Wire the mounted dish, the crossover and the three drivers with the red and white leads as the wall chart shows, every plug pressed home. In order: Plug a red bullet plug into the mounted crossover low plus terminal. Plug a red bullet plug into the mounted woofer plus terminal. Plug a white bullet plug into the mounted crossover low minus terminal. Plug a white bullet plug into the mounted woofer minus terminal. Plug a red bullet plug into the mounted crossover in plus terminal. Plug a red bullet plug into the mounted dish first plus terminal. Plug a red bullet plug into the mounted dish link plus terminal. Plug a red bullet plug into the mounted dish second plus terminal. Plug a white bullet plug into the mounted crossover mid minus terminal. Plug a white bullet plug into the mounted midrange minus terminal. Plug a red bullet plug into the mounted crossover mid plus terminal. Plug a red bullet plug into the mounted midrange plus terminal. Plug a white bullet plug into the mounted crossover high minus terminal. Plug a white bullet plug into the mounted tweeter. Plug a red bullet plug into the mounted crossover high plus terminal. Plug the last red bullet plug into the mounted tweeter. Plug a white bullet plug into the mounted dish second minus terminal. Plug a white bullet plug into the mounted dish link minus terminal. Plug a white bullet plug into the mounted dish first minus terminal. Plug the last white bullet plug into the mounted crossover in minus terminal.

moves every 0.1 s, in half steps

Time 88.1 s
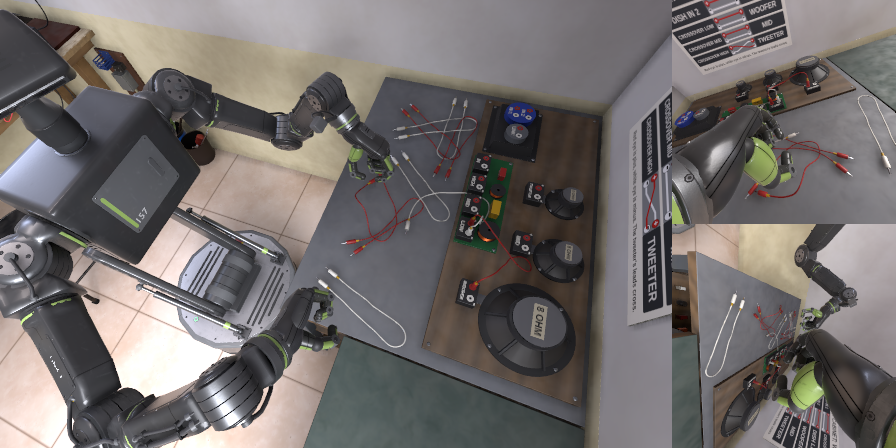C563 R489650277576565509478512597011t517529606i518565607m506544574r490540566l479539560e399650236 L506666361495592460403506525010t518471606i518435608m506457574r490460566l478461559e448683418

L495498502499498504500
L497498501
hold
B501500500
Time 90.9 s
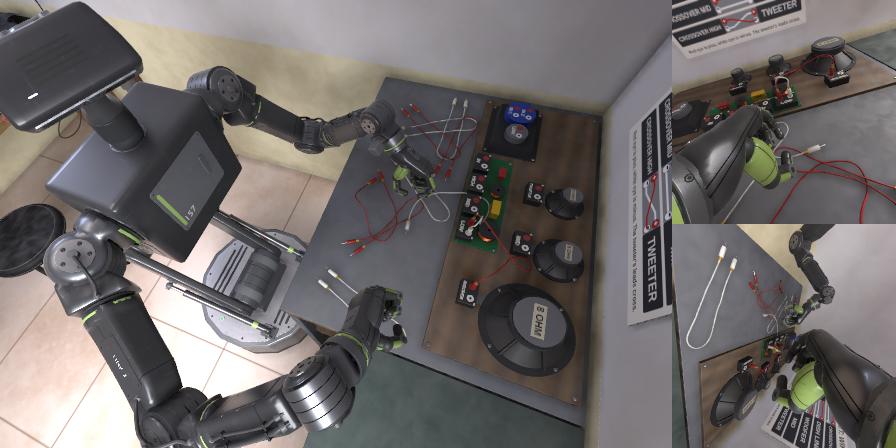C563 R516650277576565509478512597011t517529606i518565607m506544574r490540566l479539560e426650237 L534688361493591459403504524010t518471606i518435608m506457574r490460566l478461559e464692421

L498508499
hold
hold
hold
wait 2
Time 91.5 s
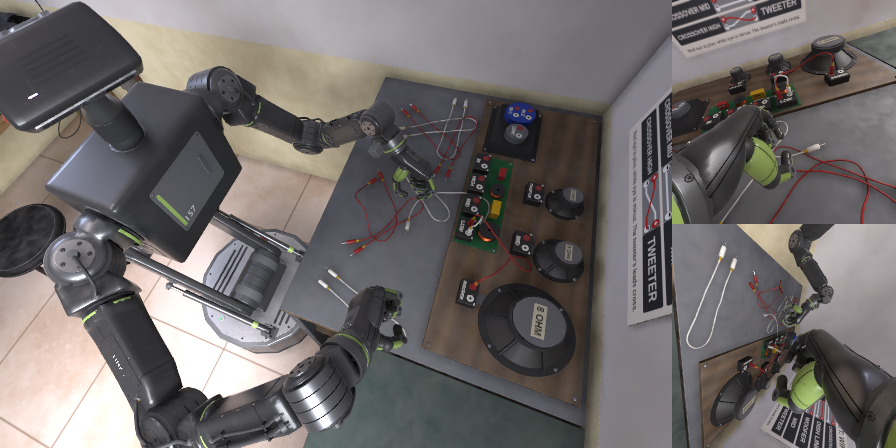C563 R516650277576565509478512597011t517529606i518565607m506544574r490540566l479539560e426650237 L534688361494591459403504524010t518471606i518435608m506457574r490460566l478461559e463693421

L495518481501484503500
L490538461501468507500
L486546449501462509500
L487544452500462506500
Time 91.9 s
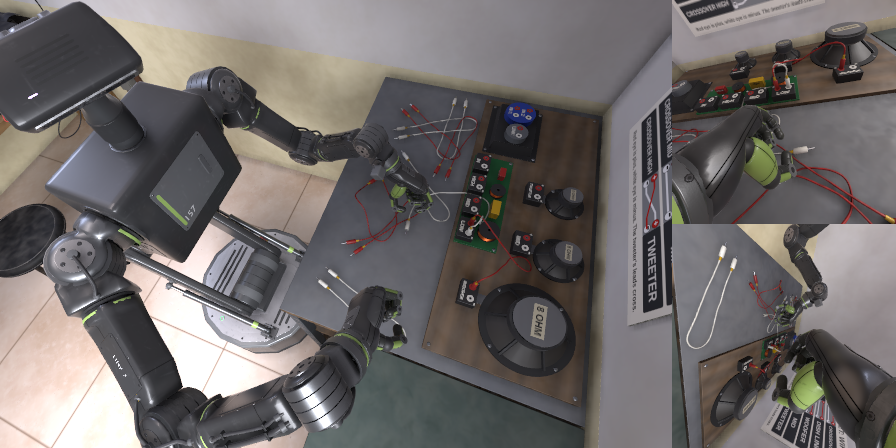C563 R516650277576565509478512597011t517529606i518565607m506544574r490540566l479539560e426650237 L532696353498591459400499503010t518471606i518435608m506457574r490460566l478461559e460696414

L489542468500476504500
L493538484
L497530497
L497524501t500495500i500505500
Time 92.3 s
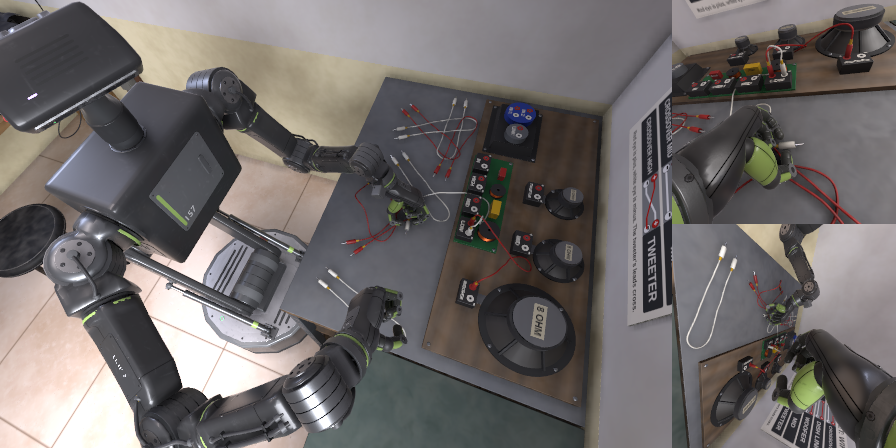C563 R516650277576565509478512597011t517529606i518565607m506544574r490540566l479539560e426650236 L531704350499591459400497495010t518471606i518435608m506457574r490460566l478461559e455700410

L499514502
L499510502i501505500
Li501505500
hold
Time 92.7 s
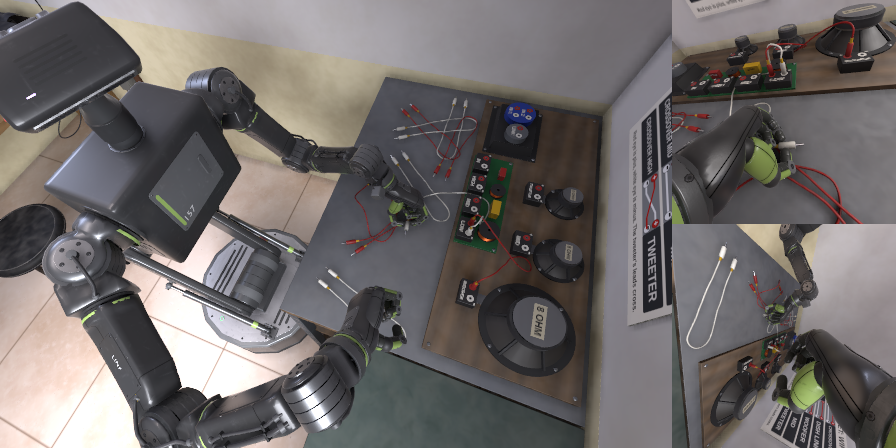C563 R516650277576565509478512597011t517529606i518565607m506544574r490540566l479539560e426650237 L531705350500591459400498495002t518467606i519442607m507457574r490460566l478461559e455700410

Lt499498501i500504501
Lt499500500i499500500
L497508501t499496498i500504498m500500498r500500498l501500499
Lt500493497i501507497m500500497r500500497l501500497
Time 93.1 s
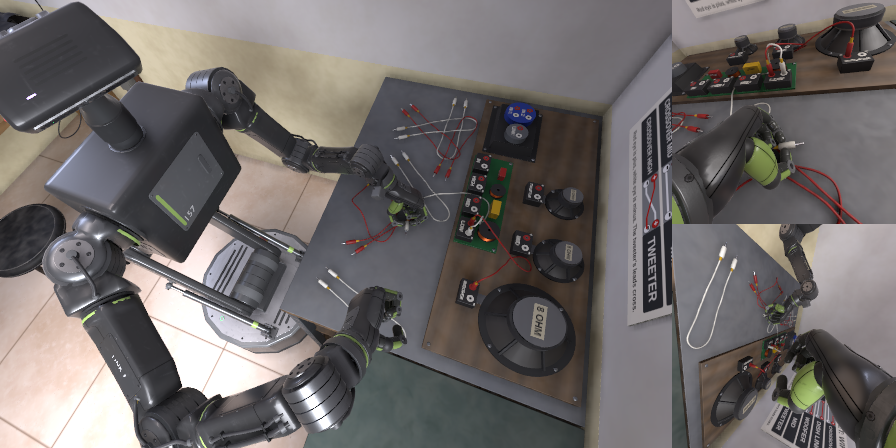C563 R516650277576565509478512597011t517529606i518565607m506544574r490540566l479539560e426650237 L532705350500591459400498495001t518466605i519444606m507457573r490460565l479461559e455700410

Lt500491497i501508497m500500497r500500497
Lt500492497m500500497r500500497l501500497
Lm500500497r500500497
L498498499501504496500t500492497i501507497m500500497r500500497l500499498
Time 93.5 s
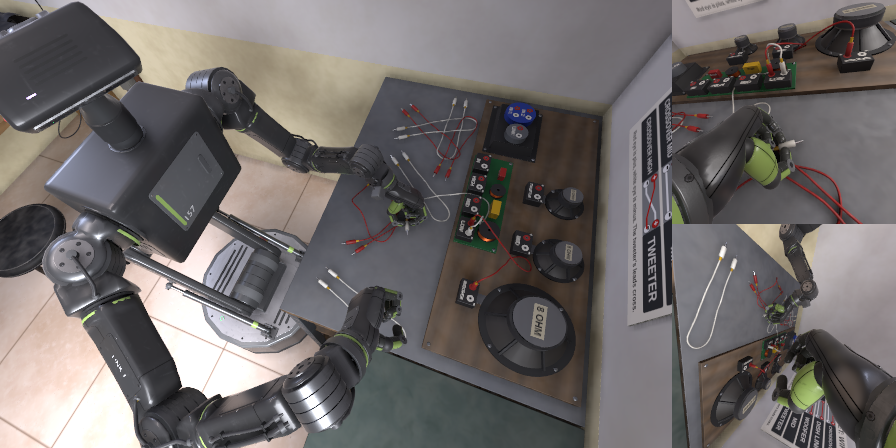C563 R516650277576565509478512597011t517529606i518565607m506544574r490540566l479539560e426650237 L531705350500591459400498496000t518465606i519445607m507456569r490460561l479461555e455700410

L500478494504512489500m500500497r500500497l500500498
L507448483511522478500
L515410469520532467500t500494497i501505498m500500497r500499497l500499498
L522392457526538463500t500496498i501503499m500500497l500499498
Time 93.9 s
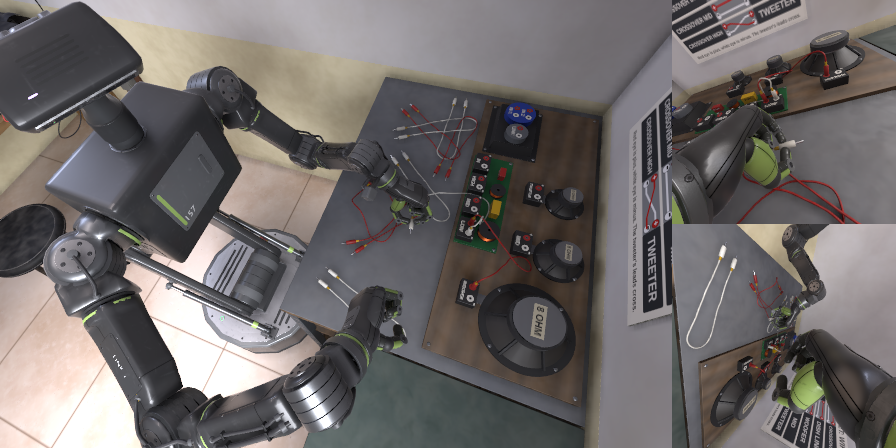C563 R516650277576565509478512597011t517529606i518565607m506544574r490540566l479539560e426650237 L534692345510594468402516515000t518465606i519445607m507456566r490459558l479460553e461697411

L526390446528538462500
L532402437533536461500m500499499r500498499l500499499
L536416433535534460500t500495498i500505498m500499499
L538430427537532461500t500494497i500505497
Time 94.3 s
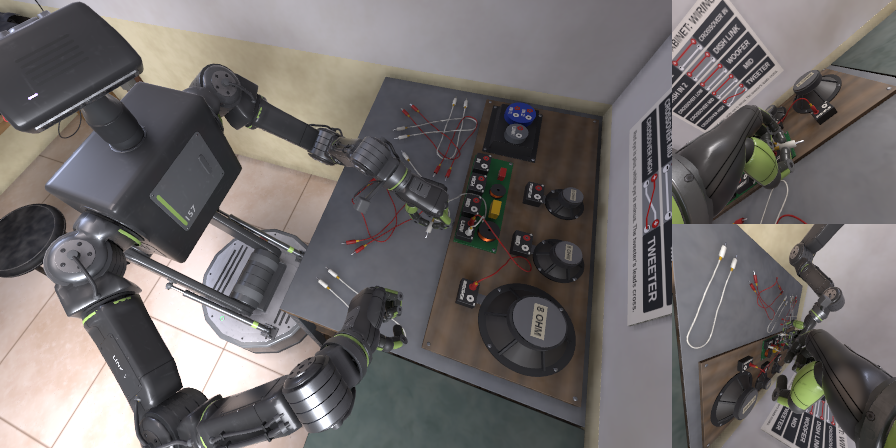C563 R516650277576565509478512597011t517529606i518565607m506544574r490540566l479539560e426650236 L543672332531594487418533546000t518465606i519445608m507455564r490458557l478459551e477684404

L539448425538532464500t500493497i501506497r499499499
L540466423540532464500t500492496i501507496m500500499
L541484426540530464500t500491496
L538498427540530464500i502508496
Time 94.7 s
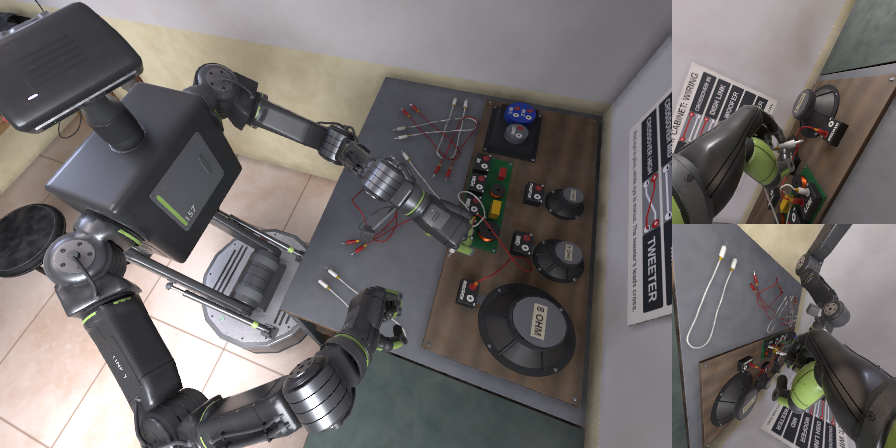C563 R516650277576565509478512597011t517529606i518565607m506544574r490540566l479539560e426650236 L552666316554584506440533573000t518465606i519445608m507455563r490457556l478458551e486672394

L534512432540530464500
L532522437541530463500
L530530443541530463500
L524536451542530465500
